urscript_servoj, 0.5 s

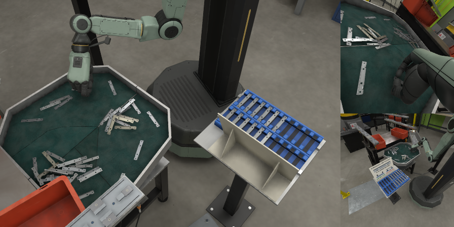R joints 11 6 104 35 -91 -60, 547 39 13, 2 2 -100, 57 82 3, 0, tips 22 42 129, 25 68 131, 8 54 76, -13 52 68. Torso joints 452. Base. Camera 620 923 1010, -26 -52 -81, -89 45 -1
servoj([0.1914, 0.1080, 1.8065, 0.6125, -1.5940, -1.0458])
rq_move(255)
set_thumb([0.022, 0.042, 0.129])
set_index([0.025, 0.068, 0.131])
set_middle([0.008, 0.054, 0.076])
set_ring([-0.013, 0.052, 0.068])
set_torso([0.452])
set_base([0.000, 0.000, 0.0000])

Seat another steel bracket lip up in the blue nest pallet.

servoj([0.1914, 0.0979, 1.7692, 0.6130, -1.5566, -1.0720])
set_thumb([0.022, 0.042, 0.128])
set_index([0.025, 0.067, 0.130])
set_base([0.000, 0.000, 0.0002])
